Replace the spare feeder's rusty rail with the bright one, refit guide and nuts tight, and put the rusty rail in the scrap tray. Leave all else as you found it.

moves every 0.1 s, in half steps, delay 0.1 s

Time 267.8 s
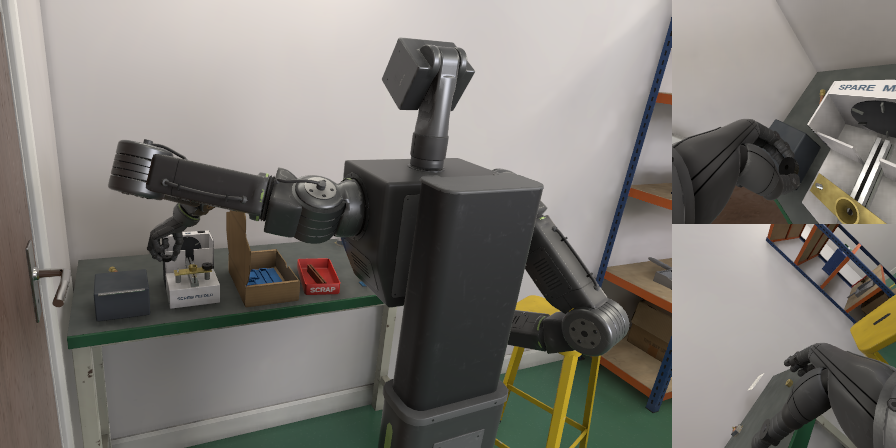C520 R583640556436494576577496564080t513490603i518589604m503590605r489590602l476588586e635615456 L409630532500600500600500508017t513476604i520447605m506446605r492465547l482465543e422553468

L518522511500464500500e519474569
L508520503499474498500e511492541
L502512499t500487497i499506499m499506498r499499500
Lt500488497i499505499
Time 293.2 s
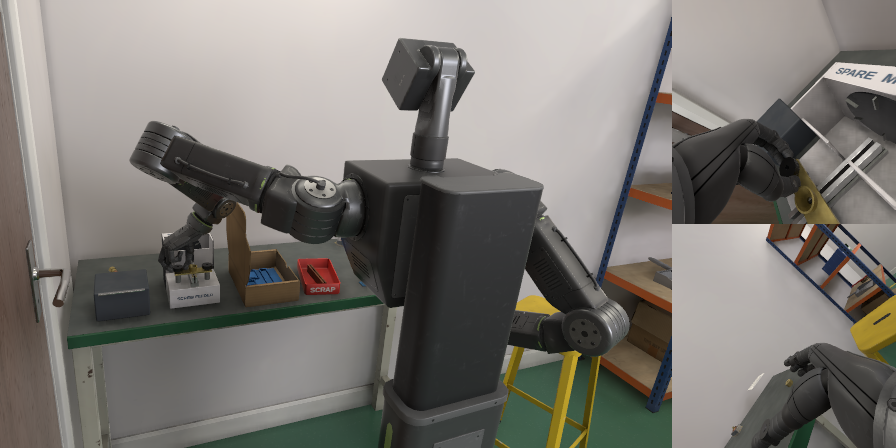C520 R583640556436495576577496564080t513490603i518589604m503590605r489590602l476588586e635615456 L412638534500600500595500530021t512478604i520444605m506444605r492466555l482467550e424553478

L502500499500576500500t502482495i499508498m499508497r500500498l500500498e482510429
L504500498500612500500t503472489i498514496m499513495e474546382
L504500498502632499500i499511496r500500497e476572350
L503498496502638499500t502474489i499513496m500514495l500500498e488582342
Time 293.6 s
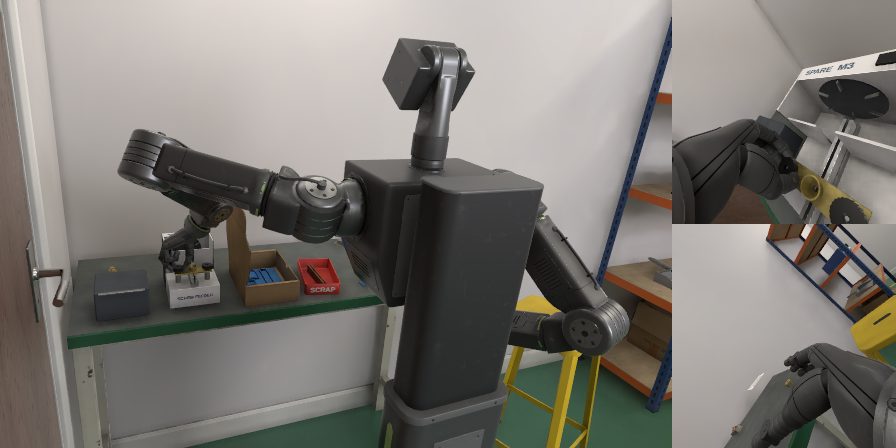C520 R583640556436494576577496564080t513490603i518589604m503590605r489590602l476588586e635615456 L413638534501600500597499476016t514473603i519446605m505445604r492466553l482467548e421558463

Re499500498 L501498497503638501500m500514494r500500498e503574360
L501498497503636501500t501475489r500500498l501500498
L499498498503628501500t501477490i498512496r500500498l501499498
L499498498503620501500t501479491i498510496m500513495r500500498
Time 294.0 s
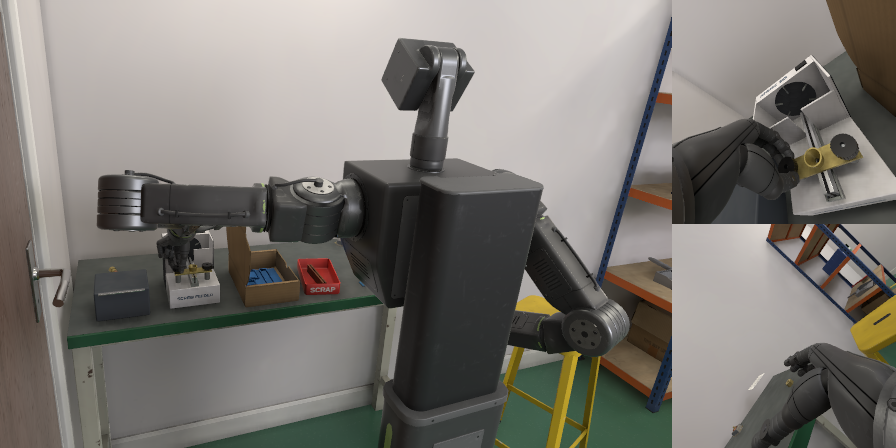C520 R583640556436494576577496564080t513490603i518589604m503590605r489590602l476588586e635615456 L413638534501600499550498413015t513474604i521447605m505445605r492466551l483466546e422568443

L500498500503612501500t501480493i498509497m500512496r500500498l500500498
L498500501502608499500t500482493m500511496r500499498l500500498
L498500501502610499500i498508497
L499500503502620499500t500483494i498508498m499510497l500499499
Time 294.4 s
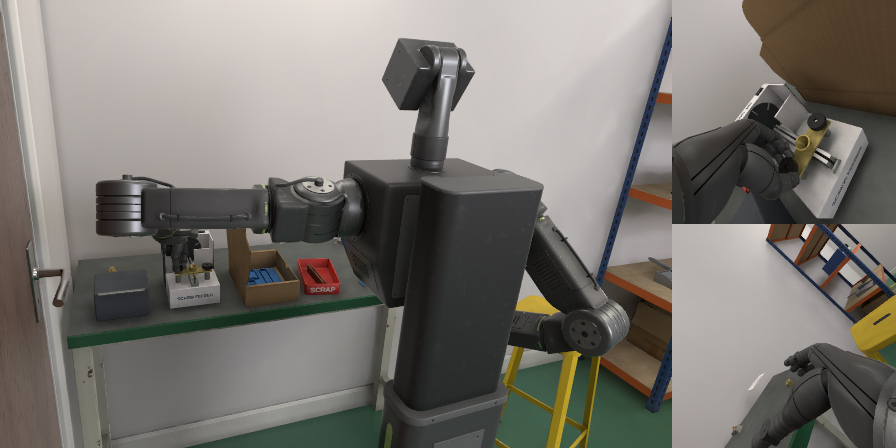C520 R583640556436494576577496564080t513490603i518589604m503590605r489590602l476588586e635615456 L412638533500600498487498401016t514474604i520447605m505445605r492466548l482466544e421568444

L501498502504628498500i498507498m499509497r499499499
L502498504504634498500i498508497
L502498504503626496500t499483494i499508497m500509496
L504498505501602497500
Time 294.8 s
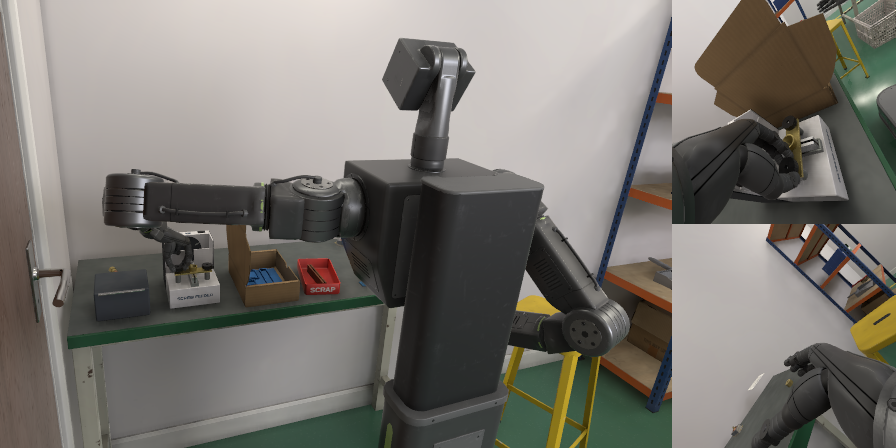C520 R583640556436494576577496564080t513490603i518589604m503590605r489590602l476588586e635615456 L412638533500600500422500437016t514474604i520446605m504446605r491465548l482465543e420569458

L504498505500580500500t498482493i499509497r500499499
L505498502498564501500t498480492m500510496e506498565
L506500504498560501500t498478491i498510497e508480574
Re500500500 L505498502498546501500t498476491m500510496e511468566
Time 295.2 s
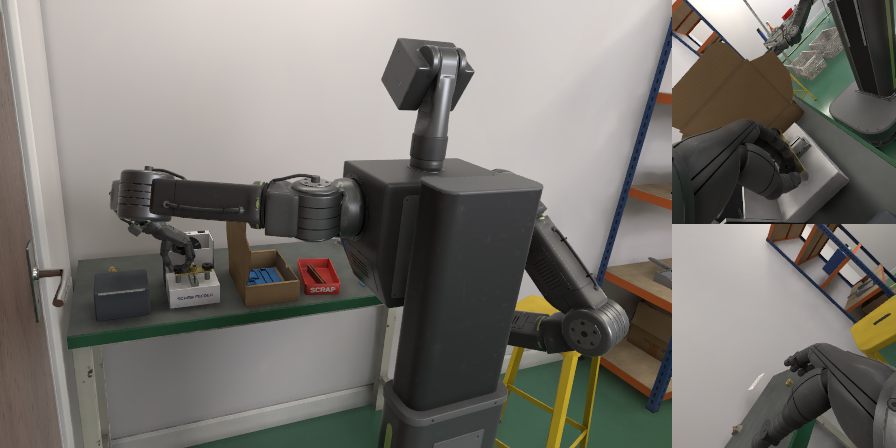C520 R583640556436494576577496564080t513490603i518589604m503590605r489590602l476588586e635615456 L412638534501600501403501476016t515475604i520447604m505447604r491464547l482465543e421569470

L504498503t498476490
Lt497477491m500508497
Lt496478492i499508497m500507497
Lt495480492
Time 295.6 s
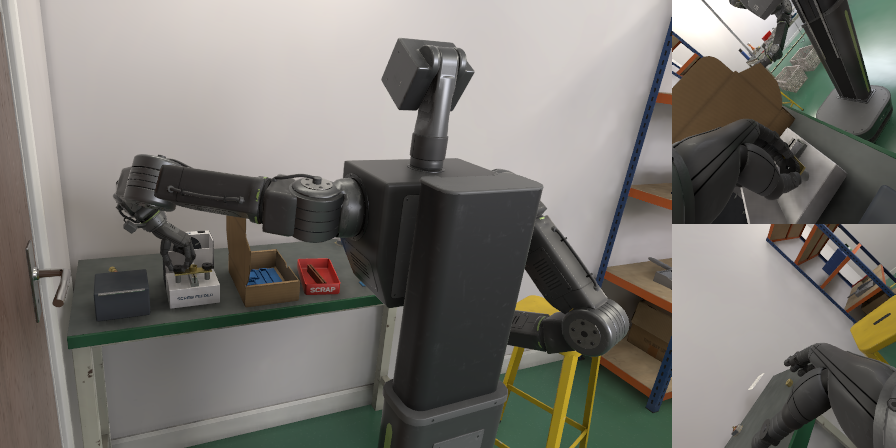C520 R583640556436494576577496564080t513490603i518589604m503590605r489590602l476588586e635615456 L412638534501600501401501487016t515475604i520447605m504447604r491464547l482465543e422566475

Lt495483494i499507498m500506498
L504498503498494501500t498492498i499503499m500503499
L503496501498482501500t501500500i499500500m500499500
L503492501498448501500t500501500i500499500
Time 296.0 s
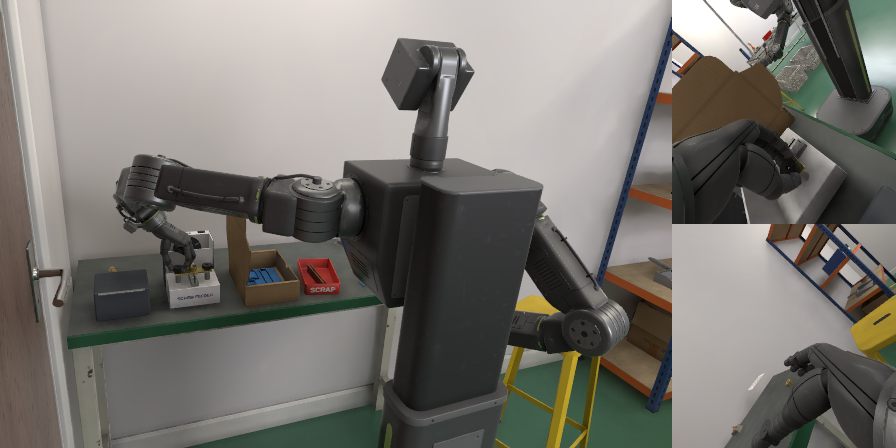C520 R583640556436494576577496564080t513490603i518589604m503590605r489590602l476588586e635615456 L412637534501600500401501483018t515476604i520446605m505447605r491464547l482465543e422566474

Re500500500 L502486499499412503500t500501500i500498500m500498500e488504404
L499480498499384503500t500501500i500498500m500498500
L498476496500372500500t500502500i500497500m500496500
L500480496500370500500i500497500m500497500
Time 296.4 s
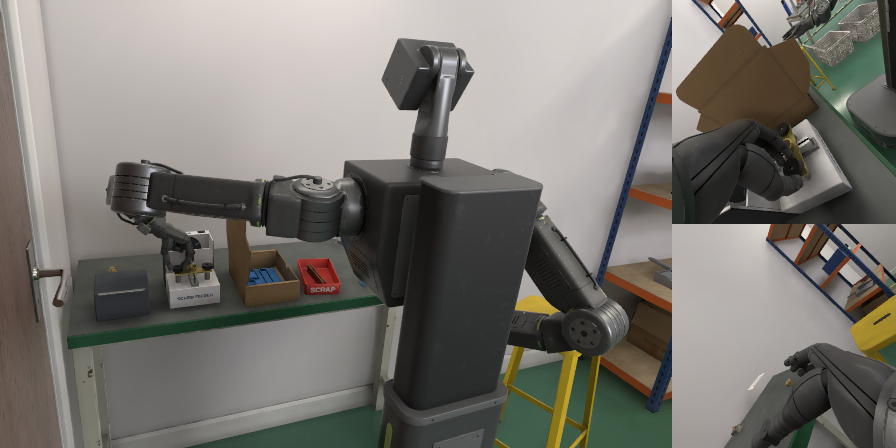C520 R583640556436494576577496564080t513490603i518589604m503590605r489590602l476588586e635615456 L412635534500600499427499431022t515479605i520444605m504444605r491464547l482465543e420566457

L503488496500368500500t499502500i500498500r500500501l500500501
L504494498501372502500t498501500i500499500m500499500r500501503l501502503
L505496502503380501500i500499500m501499500r500503504l500502504
L505496502504382500500r500501505l500501502
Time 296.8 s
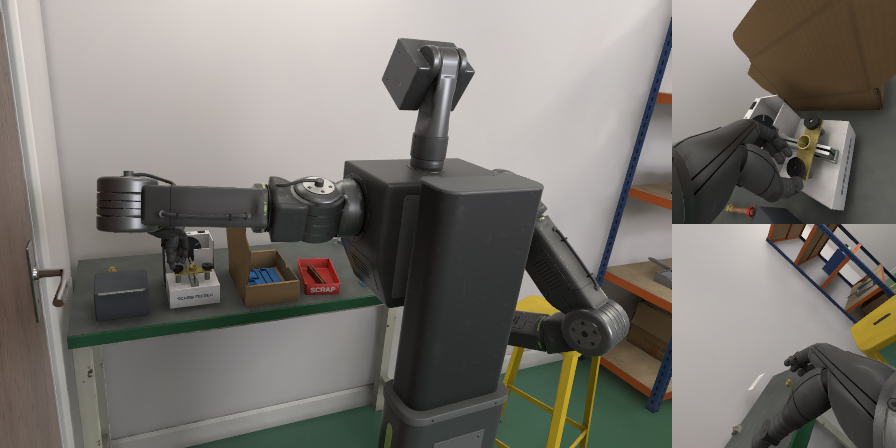C520 R583640556436494576577496564080t513490603i518589604m503590605r489590602l476588586e635615456 L412634533500600498503498400027t514480605i520441605m505441605r491466550l482467546e422567442

L505496502503382501500l500500501
L501496502503376501500r500500503l500500501
L500496504503372501500r500501502
L499496503504368503500t499500500r500500502l500500501
